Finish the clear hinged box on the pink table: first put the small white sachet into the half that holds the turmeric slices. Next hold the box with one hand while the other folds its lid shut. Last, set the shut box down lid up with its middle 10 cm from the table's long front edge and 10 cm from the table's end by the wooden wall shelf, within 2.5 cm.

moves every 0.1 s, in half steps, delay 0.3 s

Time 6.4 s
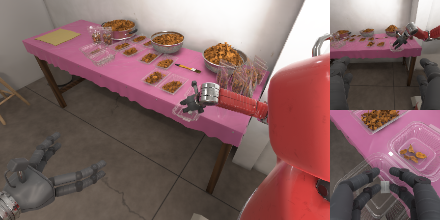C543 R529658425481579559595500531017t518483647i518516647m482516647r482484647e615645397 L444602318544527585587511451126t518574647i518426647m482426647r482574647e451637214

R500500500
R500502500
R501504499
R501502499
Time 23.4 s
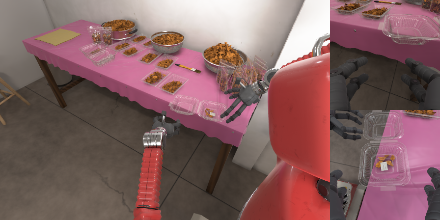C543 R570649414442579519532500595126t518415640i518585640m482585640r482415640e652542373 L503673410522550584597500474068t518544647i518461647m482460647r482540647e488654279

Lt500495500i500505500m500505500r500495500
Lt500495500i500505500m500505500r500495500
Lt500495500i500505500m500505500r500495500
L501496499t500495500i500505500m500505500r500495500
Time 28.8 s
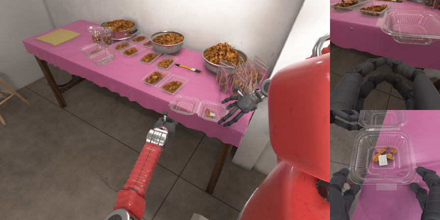C543 R571660414441579520532500595126t519424646i518567646m482560648r482441648e650548381 L505675415522550584597500474000t518507646i518494646m482494646r482507646e475634288

L484422515504506498500
L492416503506508497500
L508414500507510498500
L522416494507510498500
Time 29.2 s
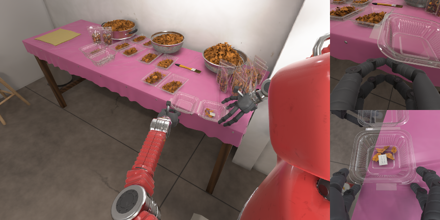C543 R571660414441579520532500595126t519424646i518567646m482560648r482441648e650548381 L506667425524549584596500473000t518507646i518494646m482494646r482507646e479626295

L536424490507510498500
L548432487508510497500
L558442485507510496500
L567448481507510496500
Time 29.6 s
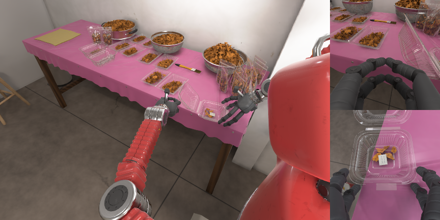C543 R571660414441579520532500595126t519424646i518567646m482560648r482441648e650548381 L509649425530544584594500466000t518507646i518494646m482494646r482507646e474620295

L571456479508512497500
L573466478508512497500
L578476478507512496500
L581486477507512496500
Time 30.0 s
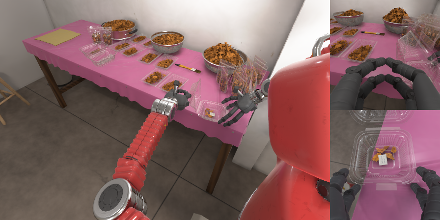C543 R571660414441579520532500595126t519424646i518567646m482560648r482441648e650548381 L523637421538538584591500459000t518507646i518494646m482494646r482507646e473618295

L574498476507510496500
L562508478504506498500
L548514484501504499500
L539516487
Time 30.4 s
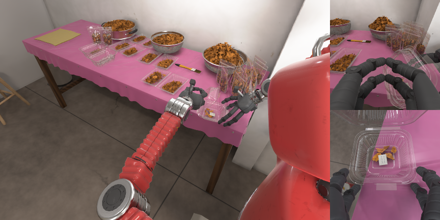C543 R571660414441579520532500595126t519424646i518567647m482560648r482441648e650548381 L540633417546533582587500451000t518507646i518494646m482494646r482507646e476622295

L529516489
L524514489
L522514491
L520514494
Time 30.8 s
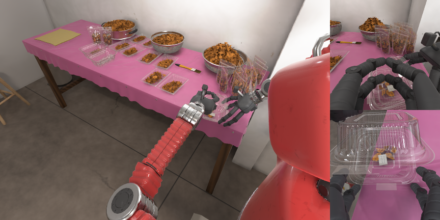C543 R571660414441579520532500595126t519424646i518567647m482560648r482441648e650548381 L550636413548531582586499449000t518507646i518494646m482494646r482507646e480628295

L517516494
L518518492
L517518494
L513518495
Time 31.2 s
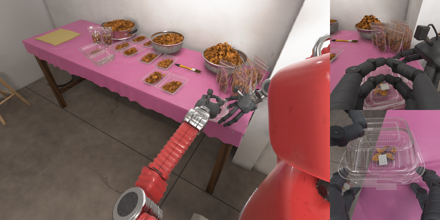C543 R571660414441579520532500595126t519424646i518567646m482560648r482441648e650548381 L554640412549531582586499449000t518507646i518494646m482494646r482506645e482632294

L507520496
R501496501500500500500 L503514497
L501514499
hold
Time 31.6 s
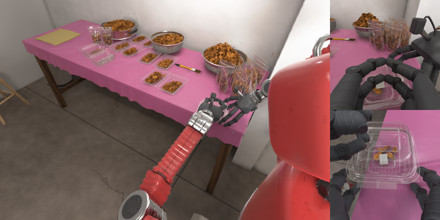C543 R571660414442579520532500595126t518424646i518568646m482560648r482441648e649547381 L557643411549531582586500449000t518507646i518494646m482492646r482505645e485635294

hold
Rt500503501i500494502 L500496500
Rt500501500i500498500 L497480497
Rt500499500i500501500 L485458484
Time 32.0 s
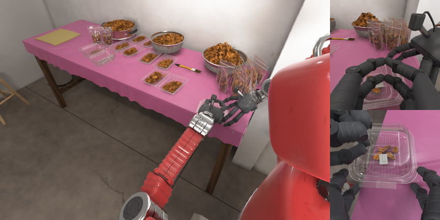C543 R571660414442579520532500595126t518424646i518568646m482560648r482441648e650548381 L557644410549530582586500449000t518507646i518494646m482492646r482506645e485636294

Rm500501500r500499500 L472442466
Ri500501500m500502500r500498500 L459446448
R497498500t500499499i500501500 L450454437
R486496503t500497498i500503500m500504500r500496500 L445458433
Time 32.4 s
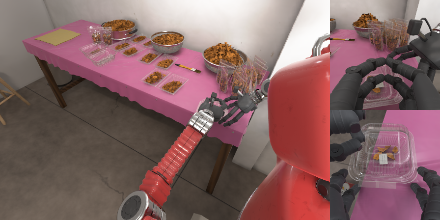C543 R571660414441579520532500595126t518422645i518569646m482560648r482441648e650548381 L555638408548531582586499449000t518507646i518494646m482493646r482506645e480633292

R472494509501502501500t500494496i500509498m500511498r500489499 L444458431
R458492516501506501500t500492495i500511496m500516495r500482495 L445458433r500497499
R448490517501506501500t500492494i500511495m500517493r500482493 L445458430t500497499
R443490517499506501500t500490493i500511493m500516491r500484491 L444458428
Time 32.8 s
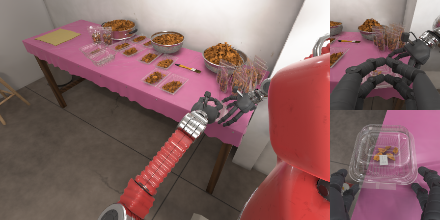C543 R569659415441579520532500595126t518420644i518572646m482565648r482437648e646546384 L544628394548531582586500449000t518507646i518494646m482493646r482506645e467632281

R443490517500506503500m500511493r500489493 L447458431
R454492514501504501500t500498497 L457464446
R466494510501504501500t500503501m500503498 L469474460t500498499
R483494506t500504502 L484486479
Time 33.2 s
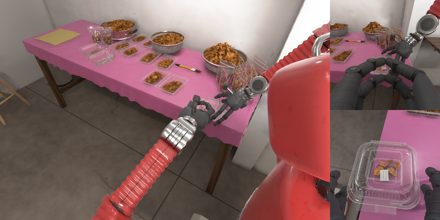C543 R557658419442578522536500593126t518408636i518586640m482584640r482416640e630542393 L532620378548531582586499449000t518507646i518494646m482493646r482506645e454627267

R496496502 L496494493
hold
hold
R499496504500506500500
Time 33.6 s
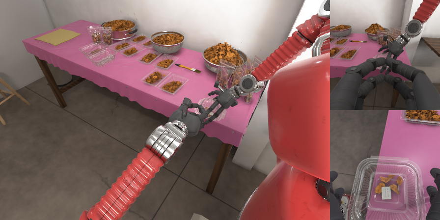C543 R550657421442578524539500592126t518410636i518589637m482588638r482411637e625540395 L526615371548531582586499449000t518507646i518494646m482493646r482506645e451625262

R496496507500510500500
R496498507500512500500e461484507
R497498506500512500500
R497498503500508500500 Lm500504499
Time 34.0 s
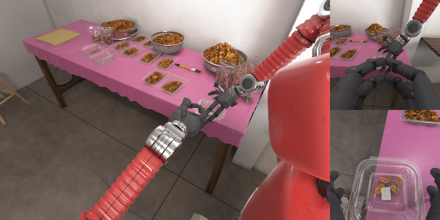C543 R550657422442577526541500591126t518411637i518589637m482588637r482411637e622539396 L526615371549531582586499449000t518507646i518494646m482493646r482506645e451625262

hold
hold
Lm500504498
Rt500499501i500497503m500497503r500503503
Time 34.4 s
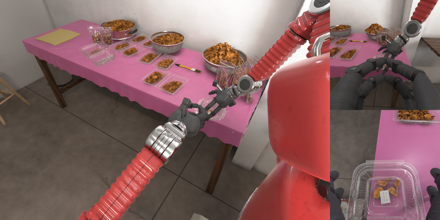C543 R549657423445578530547500588126t518411637i518589637m482588637r482411637e617537397 L526615371549531582586499449000t518507646i518494646m482493646r482506645e451625262

Rt500512507m500490505r500510505
Rt500511507i500497503m500490505r500510505
Ri500497503m500490505r500510505
Ri500496503m500490504r500510504
Ri500495503m500490503r500510503
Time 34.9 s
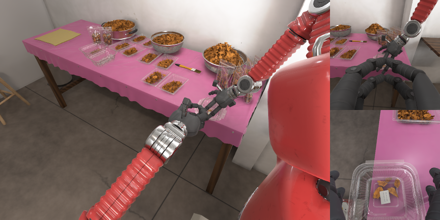C543 R549657423444578530547500588126t518417641i518587640m482583641r482417641e617537397 L526615371549531582586499449000t518507646i518494646m482494646r482506645e451625262

Rt500499500m500493502r500507502
Rm500491503r500509503
Rm500490503r500510503
hold
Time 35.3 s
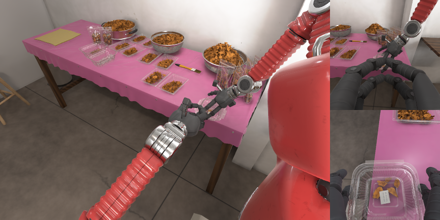C543 R549657423444578530547500588126t518421644i518582643m482573645r482427645e617537397 L526615371549531582586499449000t518507646i518494646m482494646r482506645e451625262

hold
hold
R500482500 Lt500504502i500498502m500498502r500503502
R506468500 Lt500527507i500471508m500471508r500530508
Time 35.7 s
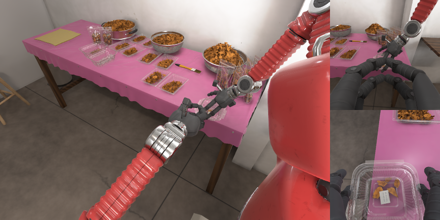C543 R549657423444578530547500588126t518420644i518581643m482572645r482428645e617537397 L526615371549531582586499449000t518507646i518494646m482494646r482506645e451625262

R527462501500494500500 Lt500558503i500442504m500442504r500560504
R547466503500488500500 Lt500558498i500437497m500437497r500563497
R555478502500488500500 Lt500538494i500458493r500541493
R552492502500488500500 Lt500516495m500482494
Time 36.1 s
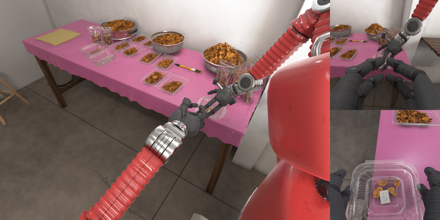C543 R550653423444578530547500588126t518420644i518581643m482572645r482428645e622534392 L526615371549531582586499449031t518525652i518478652m482477652r482523652e451625262

R551498504499488499500 Lt500505498r500504498
R554500504499488499500 Li500499499
R558502505501486499500 Lt500499500
R557508504500486500500e571562459 Lt500499500
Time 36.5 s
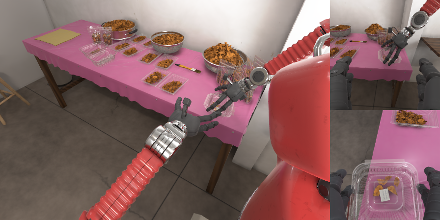C543 R562650424442577524538500592126t518420644i518581643m482572645r482428645e644542382 L526615371549531582586499449126t518575647i518426647m482425647r482575647e451625262

R535520503500492500500e536542485 Lm500501500
R513532501e507526510
R503528500e496516516 Lr500499500
R501514501e495506511 Li500501500
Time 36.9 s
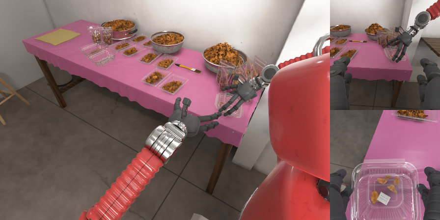C543 R574652425440577518529500596126t518420644i518581643m482572645r482428645e659555374 L526615371549531582586499449126t518574647i518426647m482425647r482575647e451625262

R501506499e496502507
Re496502504
hold
hold
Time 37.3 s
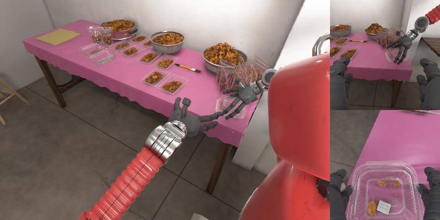C543 R574657425440578518529500596126t518420644i518581643m482572645r482428645e659557377 L526615371549531582586499449126t518574647i518426647m482426647r482574647e451625262

Rt500495498i500504498m500505499r500495499
Rt500492496m500510496r500490496
Ri500504498m500510496r500490496
Rm500510495r500490495
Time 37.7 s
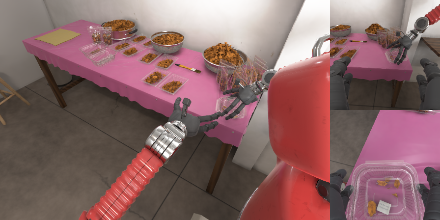C543 R574657425440578518529500596126t518420644i518581643m482572645r482428645e659557377 L526615371549531582586499449126t518575647i518427647m482426647r482574647e451625262

Rm500503499r500497499
Rm500499501r500501501
hold
Rr500502502
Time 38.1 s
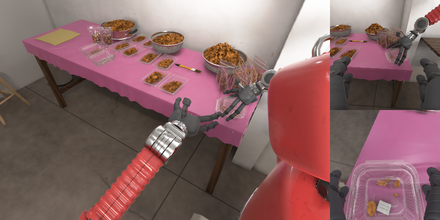C543 R574657425440578518529500596126t518412640i518585641m482584640r482416640e659557377 L526615371549531582586499449126t518575647i518427647m482426647r482574647e451625262

hold
Rm500500501r500500501
Rr500498500
Rm500501500r500497499
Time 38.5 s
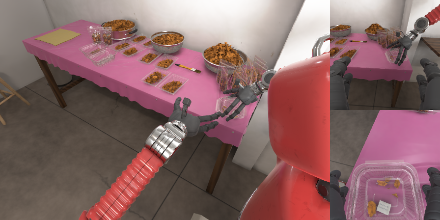C543 R574657425440578518529500596126t518412640i518585641m482582642r482418642e659557377 L526615371549531582586499449126t518575647i518427647m482426647r482574647e451625262

R500496500m500503499r500497499
R500484500
R501468499
R501450499
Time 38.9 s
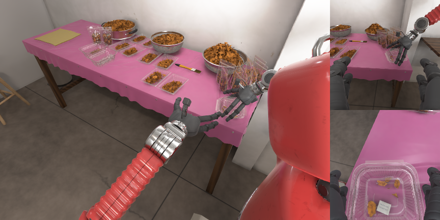C543 R574657425440578518529500596126t518412640i518585641m482582642r482416642e659557377 L526615371549531582586499449126t518575647i518427647m482426647r482574647e451625262

R500438497
R494428495500498503500e506474464
R488422492e507476463
R484418488500500506500
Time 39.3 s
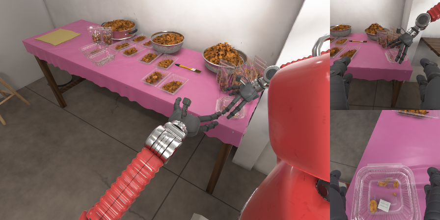C543 R574649425440578519529500596126t518412640i518585641m482585641r482414641e660552371 L526615371549531582586499449126t518575647i518427647m482426647r482574647e451625262

R480420484502500507500e517498461
R483432486502500507500e516504468 Lt500499500
R487450491e512508478
R493472493e508510488
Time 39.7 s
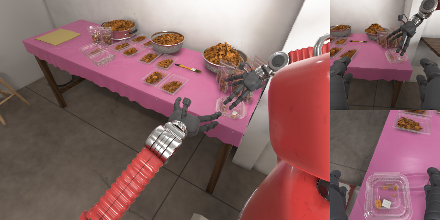C543 R571632423438576519529500596126t518412640i518585641m482585641r482414641e662548362 L526615371549531582586499449126t518575647i518427647m482426647r482574647e451625262

Re506506497
R501496501
hold
hold
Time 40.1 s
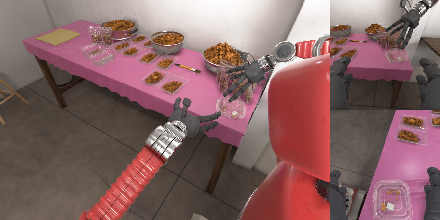C543 R568624421436575519529500596126t518412640i518585641m482585641r482414641e664549359 L526615371549531582586499449126t518573647i518427647m482426647r482574647e451625262

hold
hold
hold
hold
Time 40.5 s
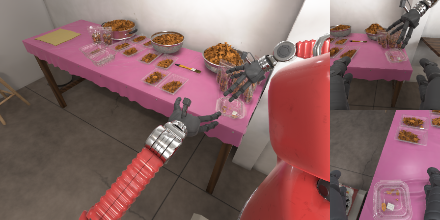C543 R569623421436574519529500596126t518412640i518585641m482585641r482414641e664550359 L526615371549531582586499449126t518573647i518427647m482426647r482574647e451625262

hold
hold
hold
hold
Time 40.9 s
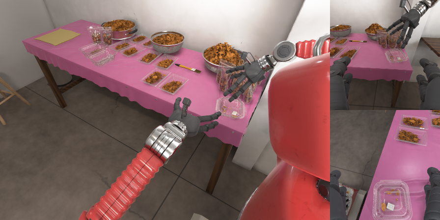C543 R569623421436574519529500596126t518412640i518585641m482585641r482414641e664550359 L526615371549531582586499449126t518573647i518427647m482426647r482574647e451625262

hold
hold
hold
hold
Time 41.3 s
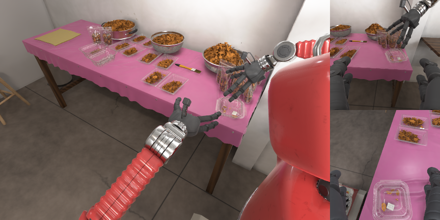C543 R569623421436574519529500596126t518412640i518585641m482585641r482414641e664550359 L526615371549531582586499449126t518573647i518427647m482426647r482574647e451625262

hold
hold
hold
hold
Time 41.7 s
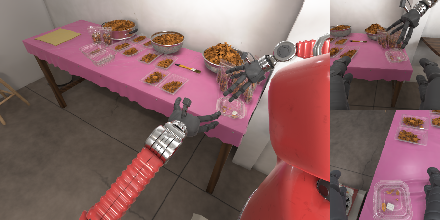C543 R569623421436574519529500596126t518412640i518585641m482585641r482414641e664550359 L526615371549531582586499449126t518573647i518427647m482426647r482574647e451625262

done
